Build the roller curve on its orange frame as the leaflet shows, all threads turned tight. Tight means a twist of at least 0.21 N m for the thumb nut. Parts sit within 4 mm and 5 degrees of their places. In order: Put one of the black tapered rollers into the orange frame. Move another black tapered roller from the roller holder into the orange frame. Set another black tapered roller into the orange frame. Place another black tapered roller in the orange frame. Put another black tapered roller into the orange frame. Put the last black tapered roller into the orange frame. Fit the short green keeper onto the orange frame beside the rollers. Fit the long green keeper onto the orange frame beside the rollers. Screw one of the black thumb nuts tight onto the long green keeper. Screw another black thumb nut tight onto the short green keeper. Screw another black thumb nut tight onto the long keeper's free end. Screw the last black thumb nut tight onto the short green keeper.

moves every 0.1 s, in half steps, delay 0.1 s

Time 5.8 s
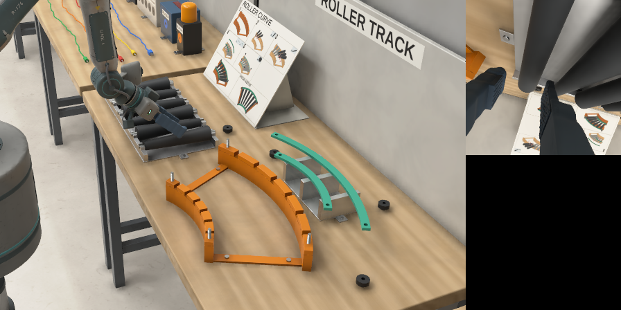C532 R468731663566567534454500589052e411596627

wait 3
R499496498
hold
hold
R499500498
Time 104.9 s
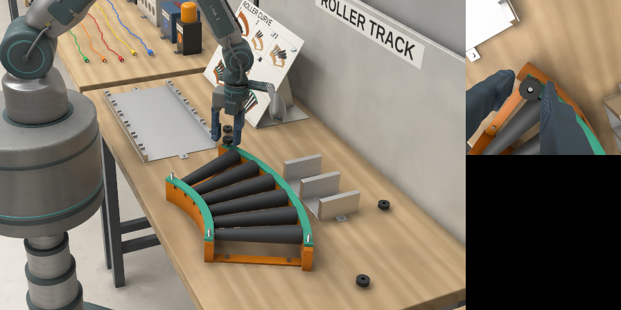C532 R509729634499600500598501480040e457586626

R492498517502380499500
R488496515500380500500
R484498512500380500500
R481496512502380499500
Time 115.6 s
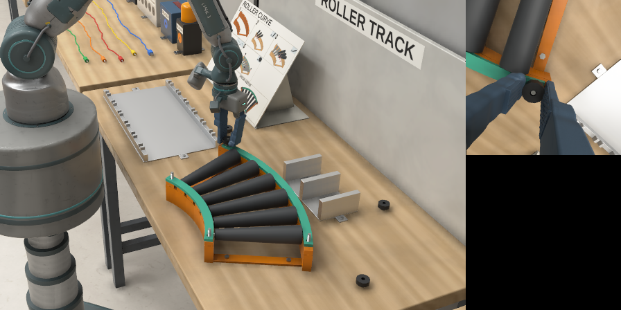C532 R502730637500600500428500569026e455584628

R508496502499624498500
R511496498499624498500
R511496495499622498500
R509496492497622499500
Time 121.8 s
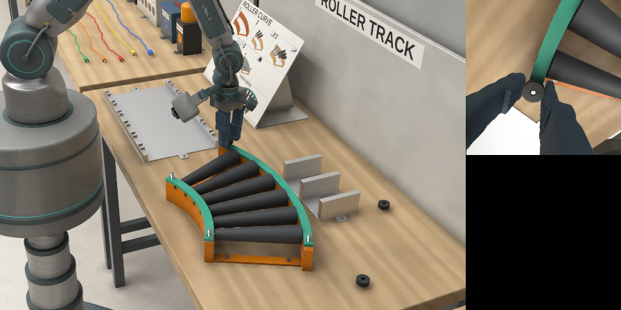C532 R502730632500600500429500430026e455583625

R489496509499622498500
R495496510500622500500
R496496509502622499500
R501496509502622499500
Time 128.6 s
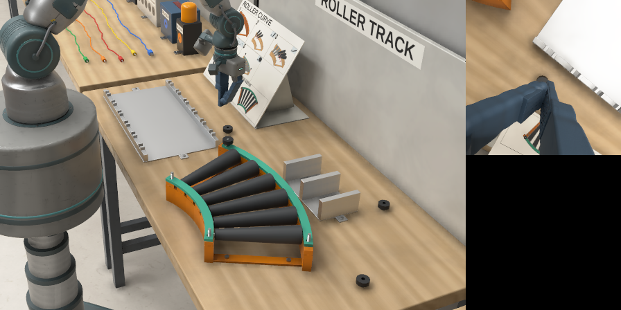C532 R501722674499600500425499566000e448584649

R474492379499434503500
R468494378499434503500
R465494380499434503500
R462494382499434503500
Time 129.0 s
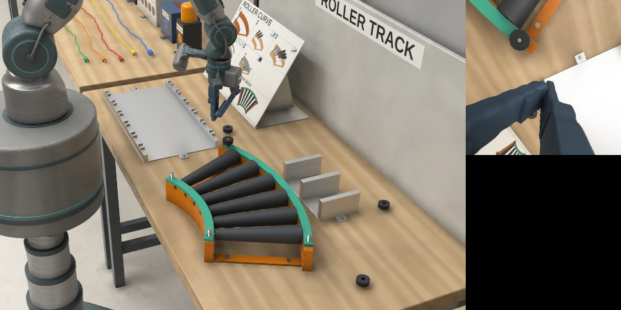C532 R495720649498600500403498525000e446578635

R460494383500436500500
R456496386500436500500
R451496389500438500500
R451494392500438500500
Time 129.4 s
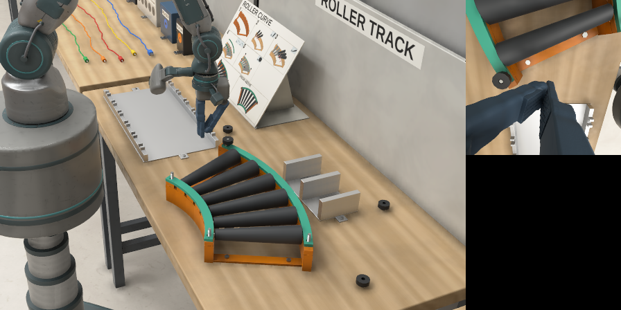C532 R487720625498600501402498478000e443573622

R448494395499438498500
R446494399499440498500
R445496402499442498500
R449498412499446498500
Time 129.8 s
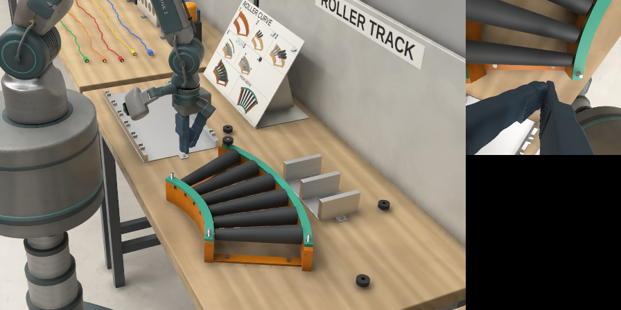C532 R477719603499600501421500439000e438569610

R453504425498452497500
R465510449496466498500
R478512469497482499500
R490508488497492499500
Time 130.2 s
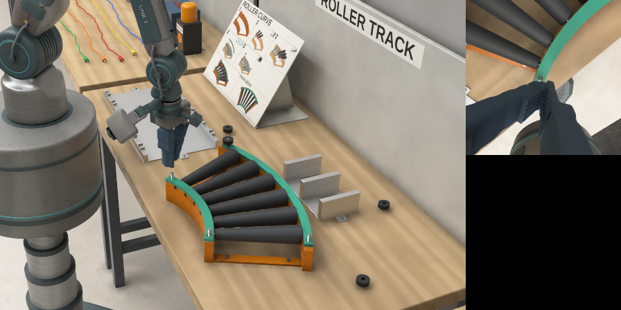C532 R469720590500600501443501418000e434568601

hold
hold
R497498499
hold
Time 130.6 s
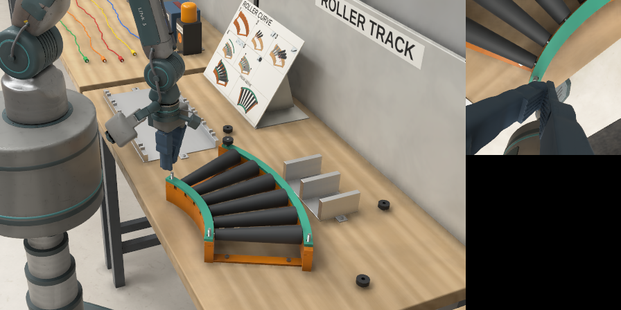C532 R468721589500600500445500417000e434569599

hold
hold
R500500500
hold
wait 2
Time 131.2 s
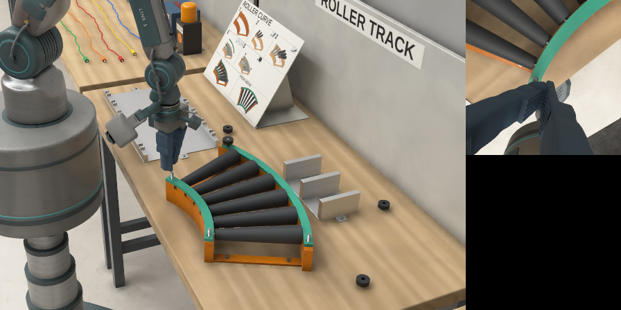C532 R468722589500600500445500417000e435569599

R514498526501492502540
R534498554501482502540
R552500583501472502540
R559500598501468502540
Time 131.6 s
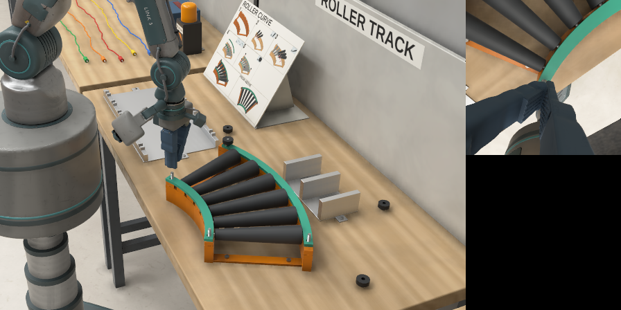C532 R472722594499600500450500414000e437570603

R561502608501466502526
R560502614501468502500
R556500619503470501500
R552500621502470499500
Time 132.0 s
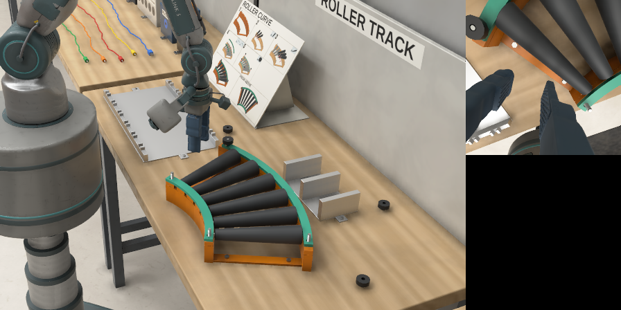C532 R485722615497600499471498404042e444573616

R548500621502470499500
R546502622502472499500
R543502624503474498500
R539502626503474498500
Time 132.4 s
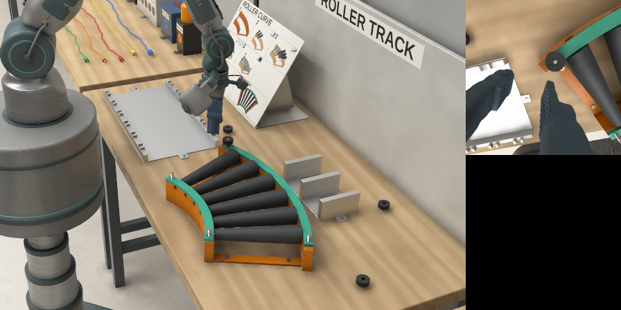C532 R496723641497600498492498400042e448578630

R531502625502476496500
R525506619502478496500
R518518597505484497500
R514534571503488498500
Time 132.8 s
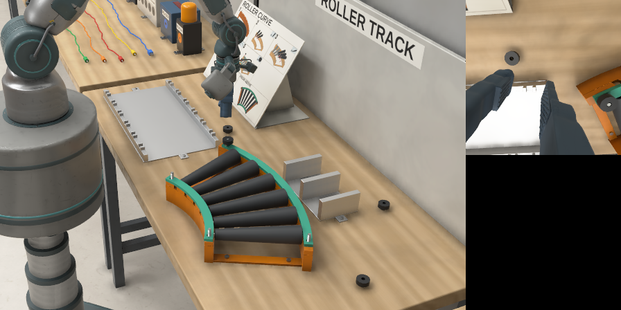C532 R503724666499600498509498400042e451584645

R507554538
R501564516
R497560502503500498500
R497546499
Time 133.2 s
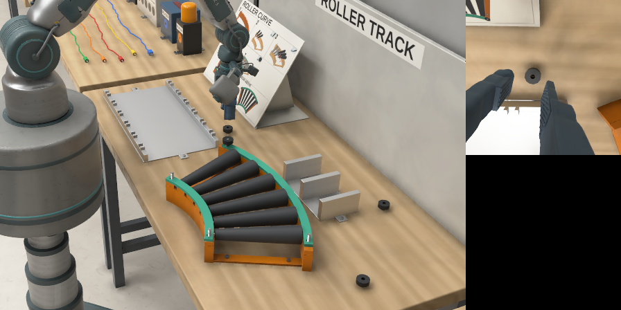C532 R505734677499600499515499401042e456593652

R496526498
hold
R497498499500500500500
hold
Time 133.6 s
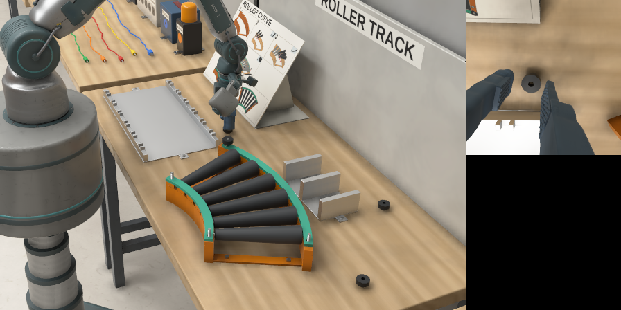C532 R505741677500600500515500401042e458597653

hold
R498510501
R499522503
R499526506
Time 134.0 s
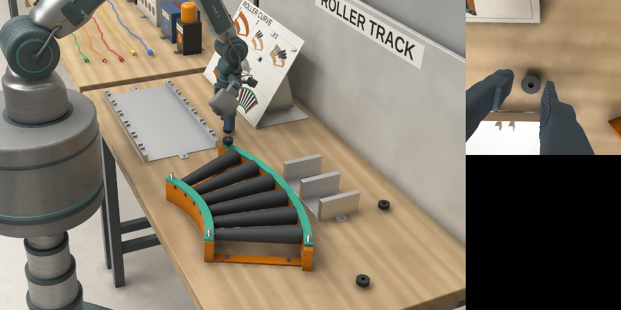C532 R505743677500600500515500401042e459598653

R497520507500500500460
R495510503500500500460
R498496501500500500460
R500470500500500500473
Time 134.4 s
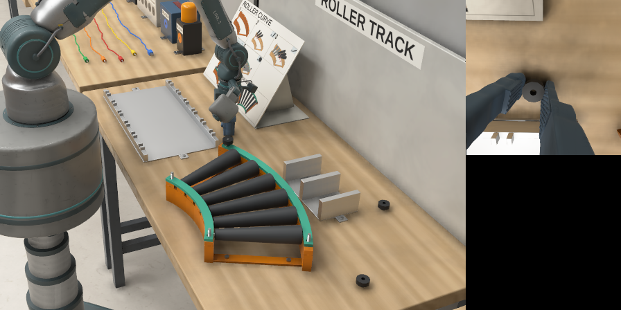C532 R505747678500600500515500401027e461602655

R500444500
R497418499
R497406495
R493410478500504500500
